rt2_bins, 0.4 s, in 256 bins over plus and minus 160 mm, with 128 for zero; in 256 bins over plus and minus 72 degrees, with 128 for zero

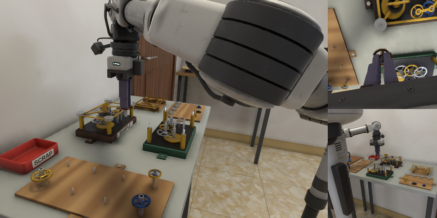R 707 43 127, 0 0 -100, 11 -99 0, 8. Base. Camera 470 513 294, 25 -91 -33, -96 -29 6

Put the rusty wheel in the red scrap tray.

0 181 177 121 128 128 136 240 128 128 128
